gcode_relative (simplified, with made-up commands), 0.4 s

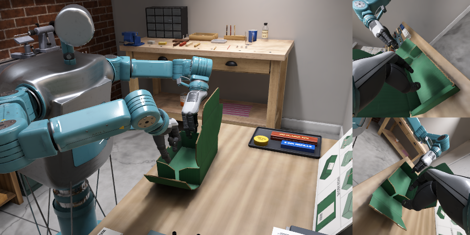R 549 -136 128, 11 15 -98, -5 99 14, 21, tips 15 22 124, 15 71 125, 6 44 72. L 535 58 97, 9 -1 -100, -6 100 -2, 21, tips 15 -22 124, 16 -72 125, 6 -44 74. Base. Camera 884 -814 563, -39 83 -40, 91 41 -4

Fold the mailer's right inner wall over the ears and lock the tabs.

T1 G91 G1 X2.7 Y-52.9 Z5.6 A1.7 B-2.9 C1.5 S20.7
T1 M100 (middle) 0.0 0.0 1.4
T2 G91 G1 X0.0 Y0.0 Z0.0 A0.0 B0.0 C0.0 S20.0
